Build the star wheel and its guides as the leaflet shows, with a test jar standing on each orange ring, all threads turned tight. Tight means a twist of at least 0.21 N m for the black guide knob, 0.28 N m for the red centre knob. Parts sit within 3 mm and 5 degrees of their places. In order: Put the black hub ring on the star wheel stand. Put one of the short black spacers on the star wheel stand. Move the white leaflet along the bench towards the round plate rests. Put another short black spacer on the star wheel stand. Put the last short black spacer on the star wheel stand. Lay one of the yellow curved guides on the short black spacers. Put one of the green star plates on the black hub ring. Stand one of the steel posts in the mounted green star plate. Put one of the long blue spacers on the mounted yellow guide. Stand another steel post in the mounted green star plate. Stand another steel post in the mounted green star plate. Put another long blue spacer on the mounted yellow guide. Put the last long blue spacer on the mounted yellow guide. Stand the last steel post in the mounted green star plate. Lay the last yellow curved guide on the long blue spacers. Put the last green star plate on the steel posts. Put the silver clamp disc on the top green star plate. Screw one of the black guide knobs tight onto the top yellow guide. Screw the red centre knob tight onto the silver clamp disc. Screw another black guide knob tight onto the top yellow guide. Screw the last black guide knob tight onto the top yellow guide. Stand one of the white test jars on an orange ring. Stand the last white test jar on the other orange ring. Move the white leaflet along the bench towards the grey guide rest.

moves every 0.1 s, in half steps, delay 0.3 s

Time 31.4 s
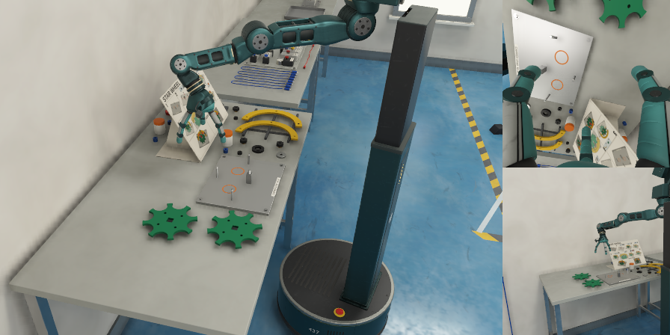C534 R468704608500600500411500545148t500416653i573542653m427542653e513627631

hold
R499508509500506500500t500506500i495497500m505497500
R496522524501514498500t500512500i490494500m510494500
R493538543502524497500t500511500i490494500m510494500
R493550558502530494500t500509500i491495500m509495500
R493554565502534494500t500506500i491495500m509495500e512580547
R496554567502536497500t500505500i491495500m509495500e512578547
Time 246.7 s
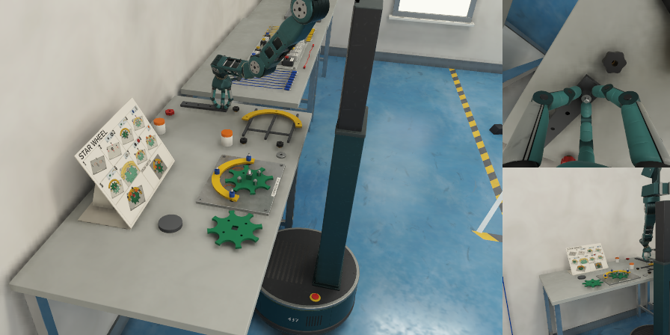C534 R475755765500600500495500400019t500483652i516509653m485509653e520679703

Rt500506497i492495495m509495495
Rt500512493i484491489m517490489
Rt500517489i478487484m523487483
Rt500516491i479488486m521488485
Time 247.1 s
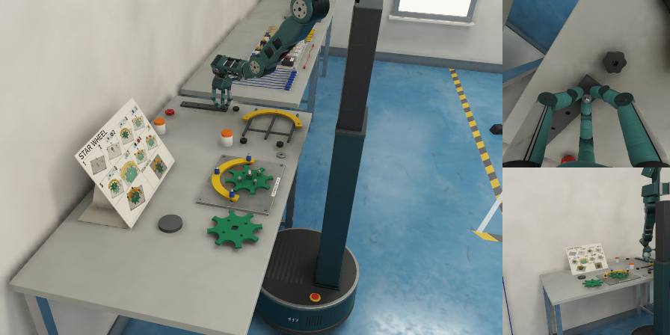C534 R475755765500600500495500400012t500486653i513508654m488507654e520679703

hold
R499496497
R496480492
R489466483501498498500
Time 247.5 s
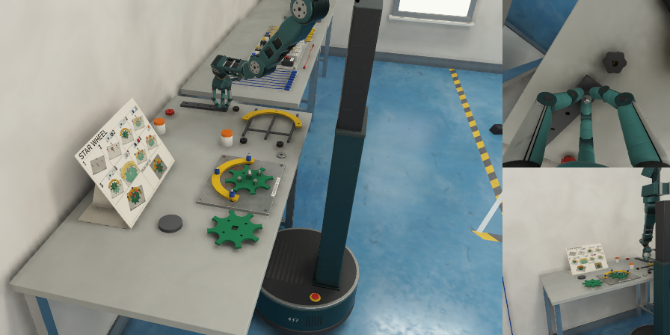C534 R475755765500600500495500400009t500487652i512507652m489506652e520679703

R471466457501494498500
R457480428499490497500
R450494406499486497500
R452506398501484498500
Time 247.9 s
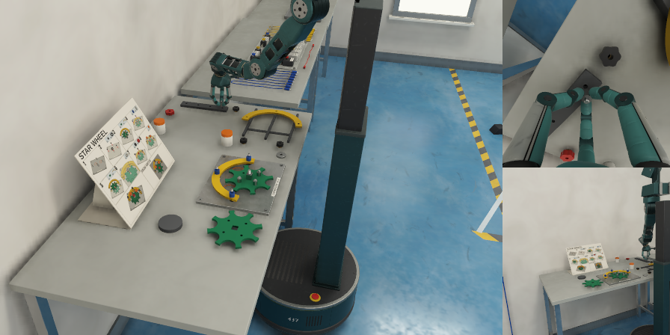C534 R474750763500600501496501400009t500487652i512507652m489506652e521680701

R456510396501482498500
R462510395499482497500
R469508392498482499500
R474506388498482499500
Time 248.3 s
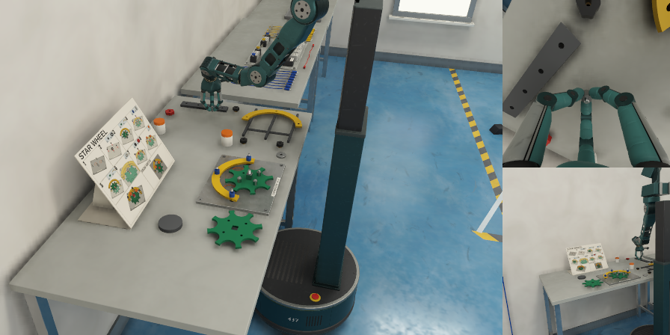C534 R464749743502600502506502400009t500487652i512507652m489506652e520683692

R481504388498482499500
R485502389498482499500
R492502386498480499500
R499500386498480499500
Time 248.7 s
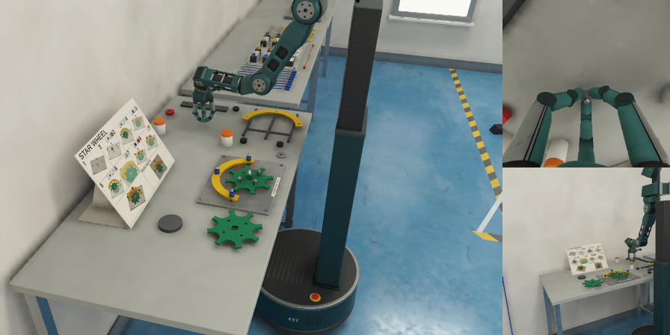C534 R457751720503600502519501402009t500487652i512507652m489506652e521687681

R505500388498480499500
R512500388498480499500
R520498388498480499500
R526496390498482499500
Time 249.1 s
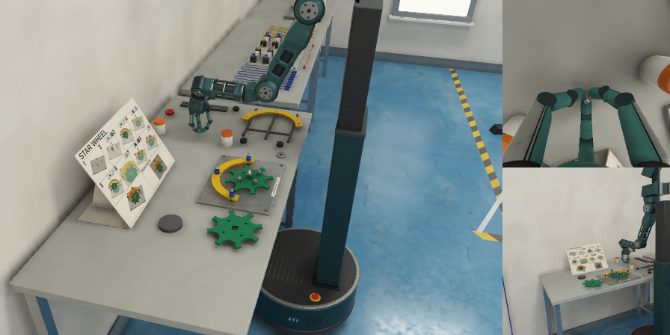C534 R456751696503600502533501406009t500487652i512507652m489506652e525690672

R533494392498480499500
R540492394499480502500
R544490397499478502500
R552488400498478499500
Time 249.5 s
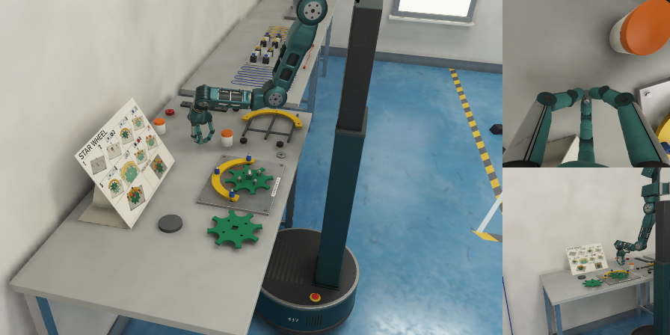C534 R460751673504600503546501411009t500487652i512507652m489506652e531692664

R559484405498478499500
R564482408497478501500
R569480414497476501500
R577478421497476501500
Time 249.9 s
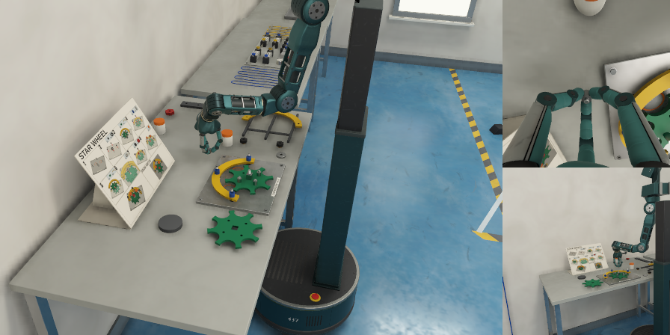C534 R470748651502600503560501420009t500487652i512507652m489506652e540694660

R584476429497476501500
R588476434496476499500
R589484442496478499500
R582496453496480499500
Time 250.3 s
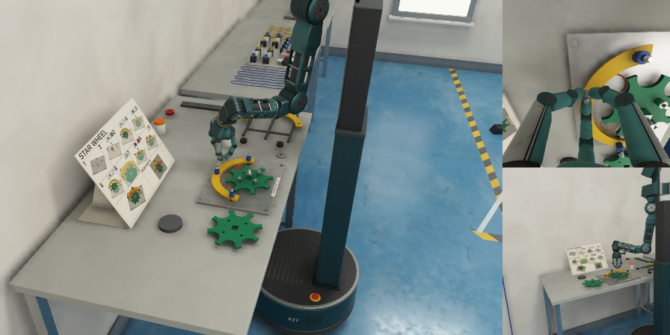C534 R486744634500600503573502431009t500487652i512507652m489506652e548696660

R551520474
R518540491498496499500
R501534498
hold
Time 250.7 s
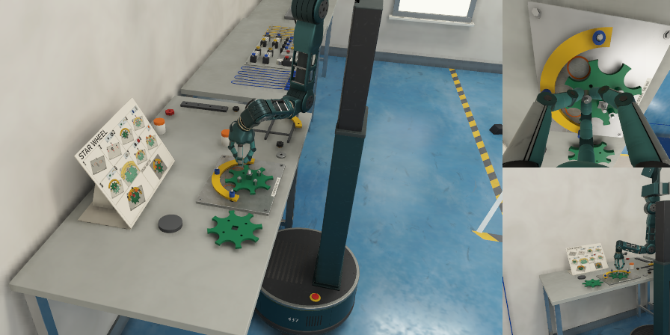C534 R503741622499600501582501443009t500487652i512507652m489506652e556696664

hold
hold
R500506500
R498512499498500499500
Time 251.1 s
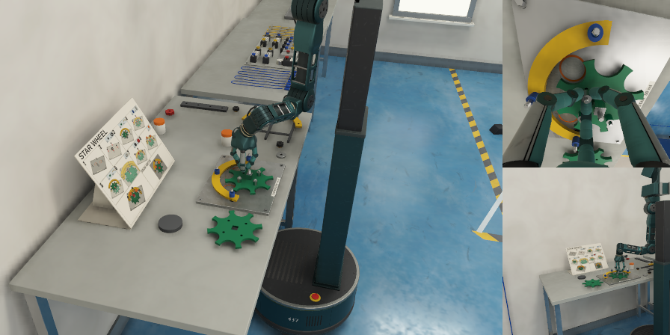C534 R504747622500600500583500444009t500487652i512507652m489506652e557696665

R498512499
R499510502
R499508502
R500508500
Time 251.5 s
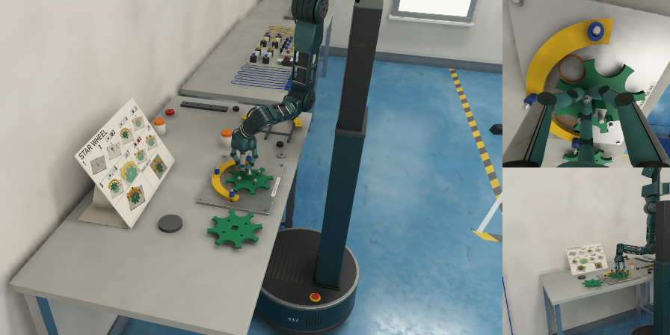C534 R504748622500600500583500444009t500487652i512507652m489506652e557696665

hold
hold
R500500500
hold
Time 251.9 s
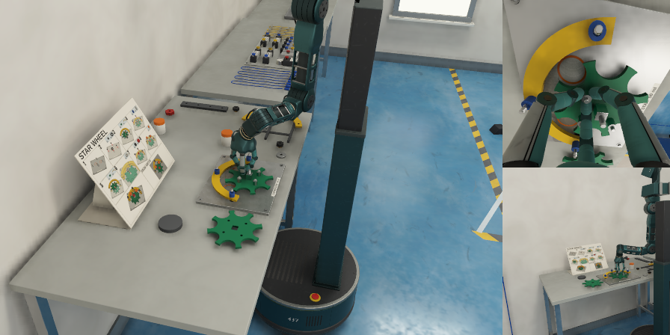C534 R504750622500600500582500443009t500487652i512507652m489506652e557696665

Rt500512494i484490490m516490489
Rt500504498i494497497m506496497
Rt500499500i501500500m499500500
Rt500499500
Rt500498500i501501500m499501500
Ri502501499m499501499
Rt500494499i505503499m494503499
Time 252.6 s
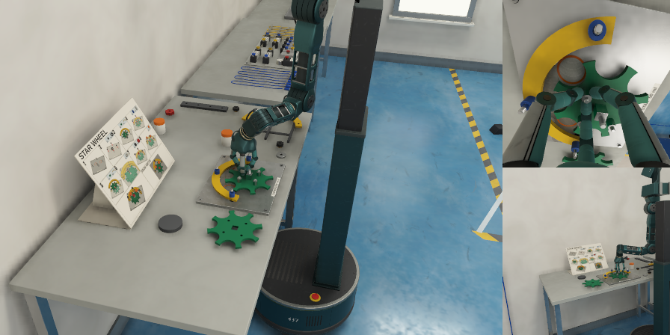C534 R504750622500600500583500444013t500486652i513508653m488507653e557696665

Rt500489500i509505500m489506500
Rt500484500i513507500m486508500
Rt500482501i515509501m484509501
Rt500482500i516509500m484509500
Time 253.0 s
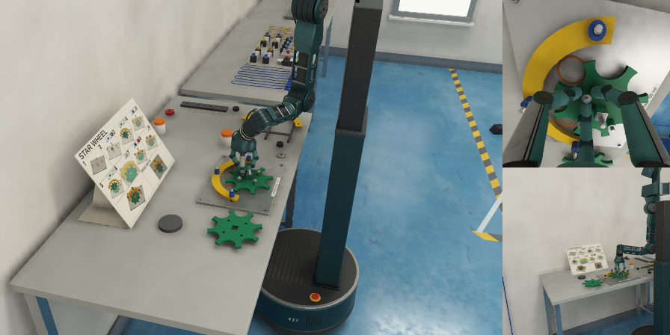C534 R504750622500600500583500444021t500481652i517510652m485509652e557696665

Rt500487500i513507500m487507500
hold
Rm495503500
hold
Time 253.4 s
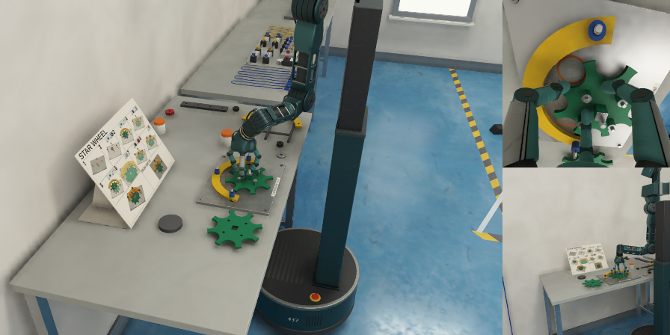C534 R504750622500600500583500444062t500459652i534519652m466519653e557696665

Rm496502500
R498496499
R498474499
R499454504500502500500m497502500
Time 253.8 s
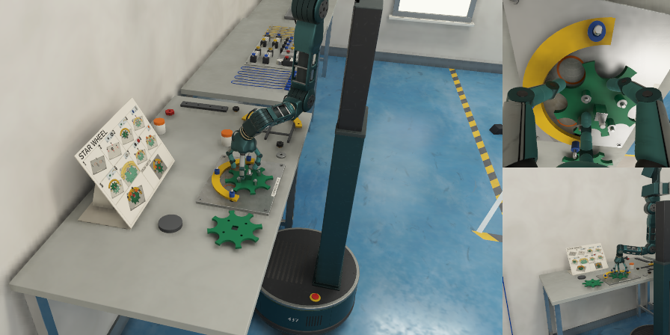C534 R504750622500600499583500444072t500455652i539523652m462522652e557696666

R498446535501508498500m499500500
R495450572501514496500m501499500
R498462597499520494500
R501476607500522493500
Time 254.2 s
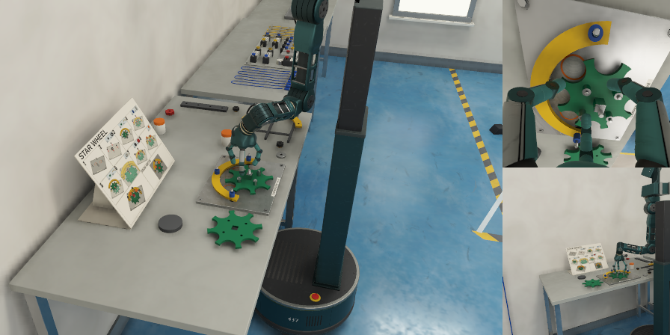C534 R504744623500600499582499443075t500455652i539523652m459524652e557696665

R503484610502524494500
R504488609502524494500
R507490608502524497500
R510492608502526497500
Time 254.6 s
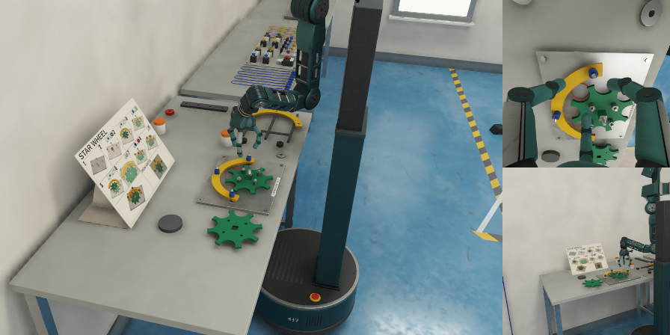C534 R503736643504600498573495432074t500455652i539523652m460523652e562696671

R512492609502528497500
R516494609503528495500
R519498609505526496500
R522500608506526499500
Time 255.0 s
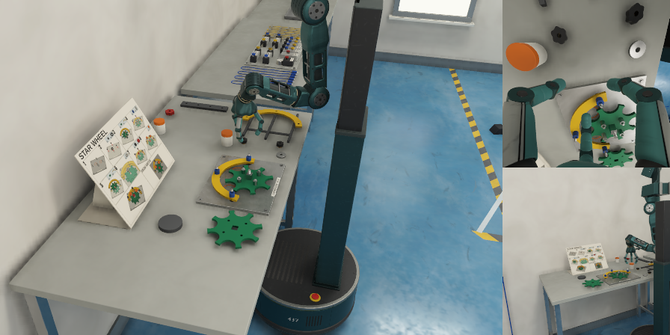C534 R505734665507600497559493419074t500455652i539523652m460523652e571695672

R524500608506528499500
R527502607504528501500
R527504607506526502500
R530506607506526502500
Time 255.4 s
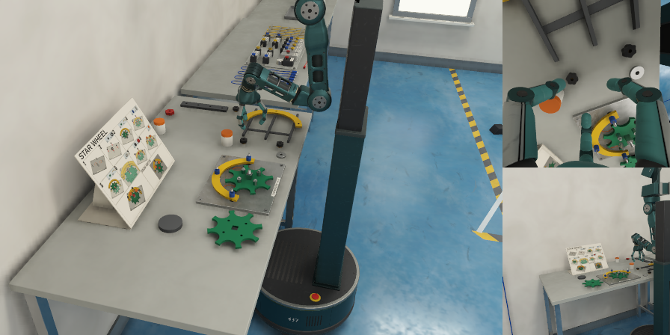C534 R509733688509600497542494409074t500455652i539523652m460523652e574695665

R533508606506524502500
R535508605504524501500
R536510604503522502500
R539510603504520505500
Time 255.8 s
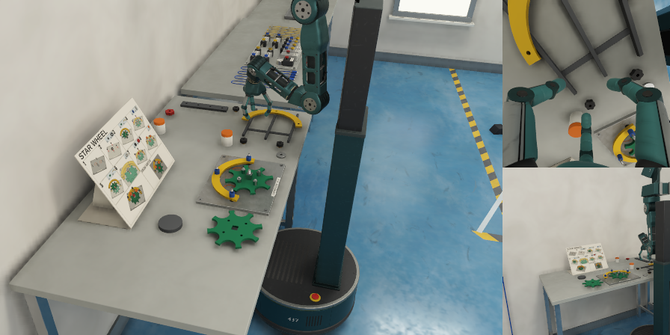C534 R516734710507600498523496403074t500455652i539523652m460523652e570695660

R542514603504520505500
R543516601504520505500
R542522595504516505500
R540528587504514505500
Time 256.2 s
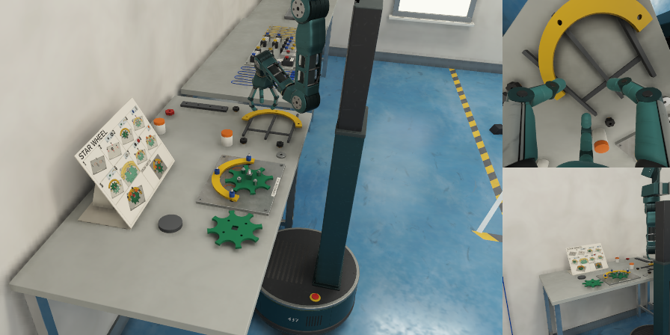C534 R524736731504600498508498400074t500455652i539523652m460523652e561696663

R529536560503510502500
R515538534502506501500
R504526512
R501508503
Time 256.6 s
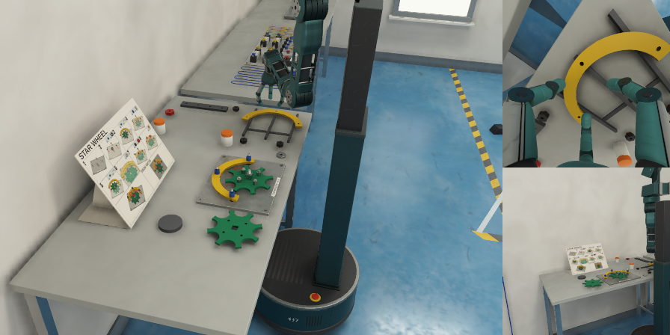C534 R533741750500600499496499400074t500455652i539523652m460523652e556696672

hold
hold
R500518500
R500536500
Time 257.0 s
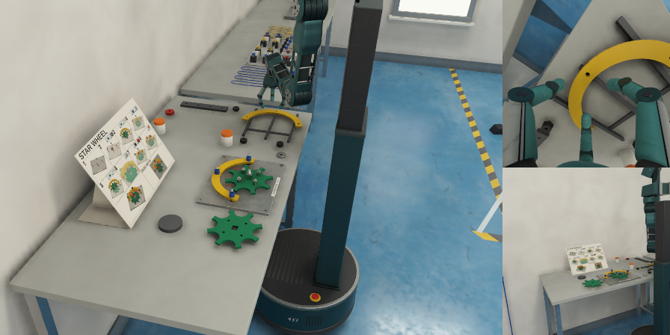C534 R534745753500600499495499400074t500455652i539523652m460523652e555696674

R500542500
R500536500
R500530500
R499526497
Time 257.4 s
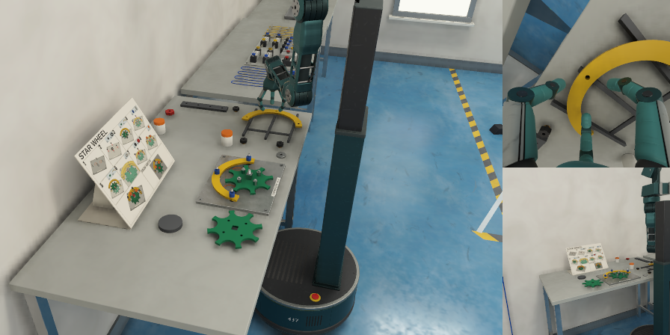C534 R534750753500600499495499400074t500455652i539523652m460523652e555696674

R500516500502500501500
hold
R500500500
hold
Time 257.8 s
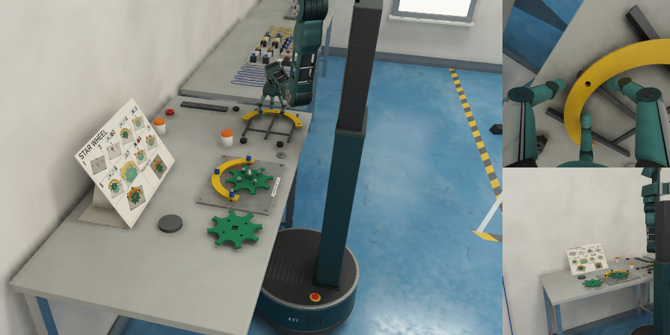C534 R534756753500600500495500400074t500455652i539523652m460523652e555696673

Rt500510500
Rt500514503
Rt500512505
Rt500514503
Rt500518500
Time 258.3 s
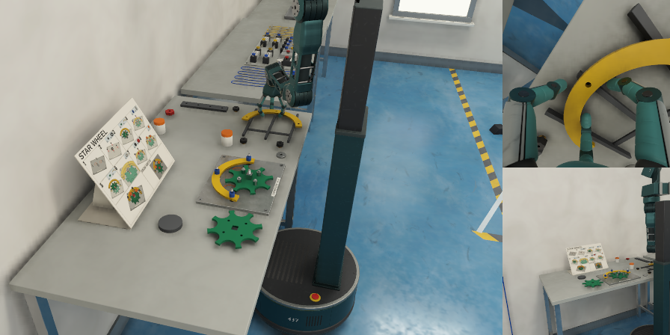C534 R534756753500600500495500400071t500460652i539523652m460523652e555696673

Rt500522496
Rt500524494
Rt500524493i499499500m502499500
hold
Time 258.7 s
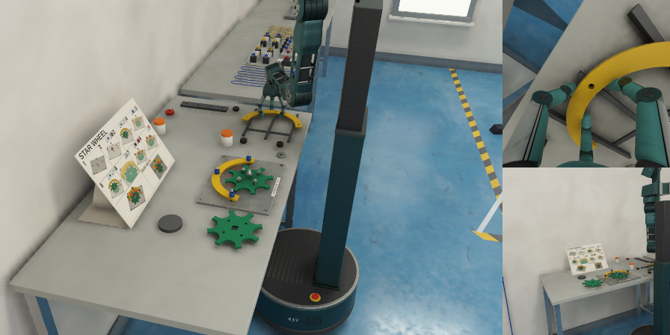C534 R534756753500600500495500400062t500474658i540523652m460523652e555696673

hold
Rt500522492
hold
hold
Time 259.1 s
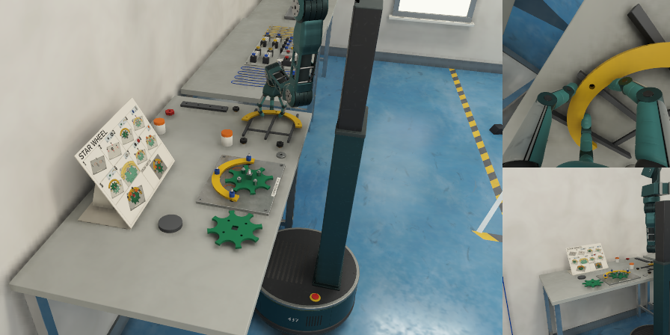C534 R534756753500600500495500400062t500476659i540523652m459523653e556696673

R495480497
R487462491500496500500
R458458479500488500500
R430470461498480499500
R412480448498474499500
R406488442500472500500
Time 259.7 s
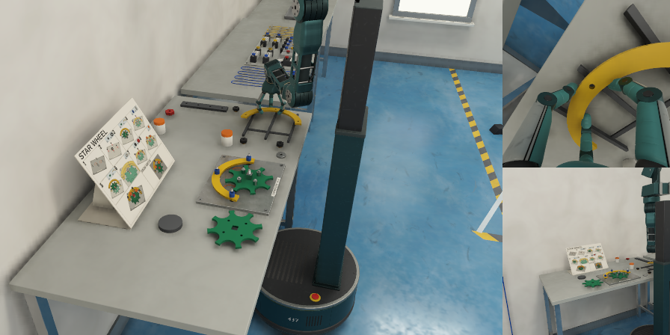C534 R532752752500600501497501400062t500475659i540523652m459523653e556696673

R406490439500472500500
R407492438499470502500
R409490434499470502500
R412486429499470502500
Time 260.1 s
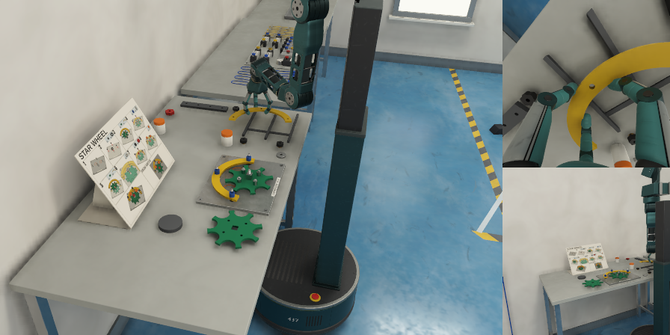C534 R514748741501600501515501401062t500475659i540523652m459523653e555696670

R419484424500470500500
R424482420498470499500
R432480414498468499500
R439476411498466499500
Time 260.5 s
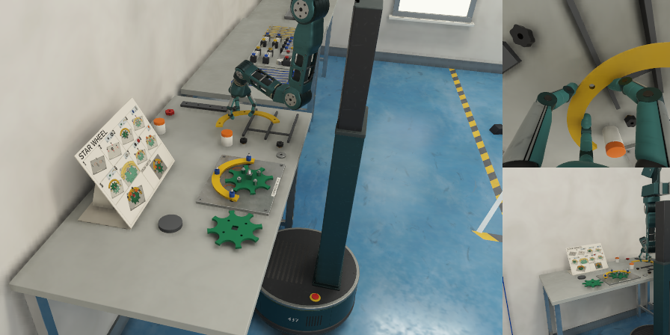C534 R495745726501600501536501407062t500475659i540523652m459523653e554696670

R448474405500466500500
R454476400501466498500
R464480396498466499500
R470484393498466499500
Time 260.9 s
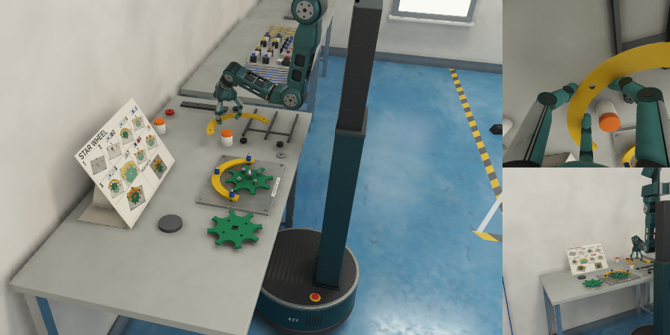C534 R481741708502600502557500418062t500476659i540523652m459523653e551696670

R478492392497466498500
R484498391497468498500
R490500390496470499500
R495500388497470501500
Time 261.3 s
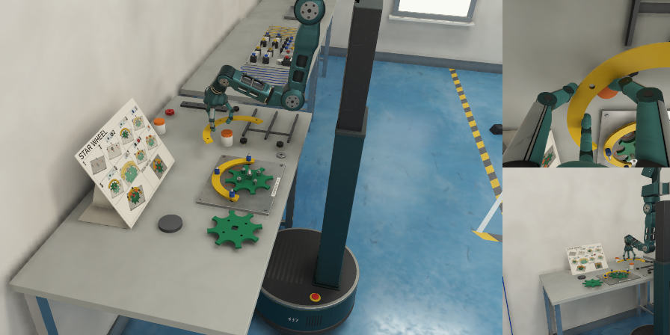C534 R474737686503600503576500434062t500476659i540523652m459523653e550696668

R501500387497470501500
R505500388496470499500
R510500389494470501500
R511498390496472502500
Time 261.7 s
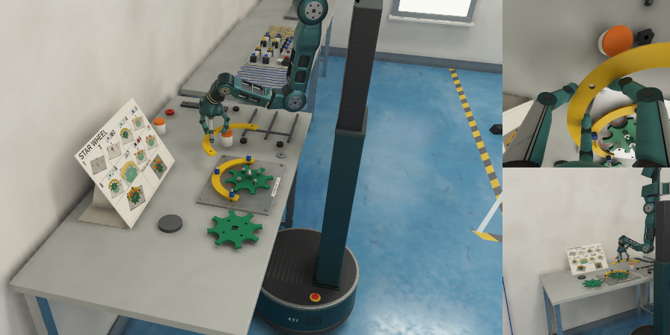C534 R472737663503600503588499453062t500476659i540523652m459523653e549696665

R516496390496472502500
R520496391497472501500
R522502395497474501500
R521508404496476502500
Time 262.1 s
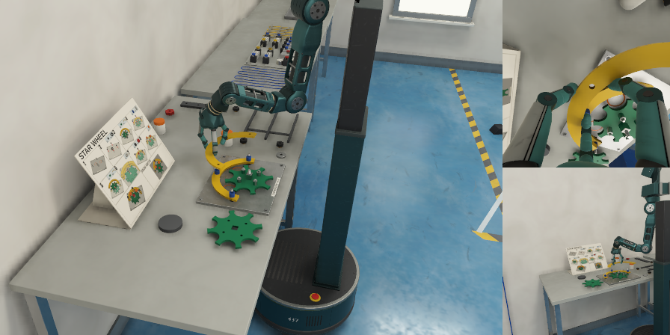C534 R474737639501600501596499473062t500476659i540523652m459523653e548696662

R517520432497482501500
R511528462497490501500
R506520484
R502508497500498500500
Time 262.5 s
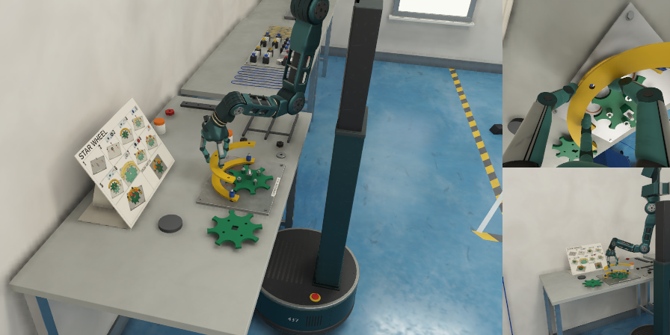C534 R479738618500600500600500491062t500476659i540523652m459523653e546695658

hold
hold
R498506499499500502500
R500512500499500504500
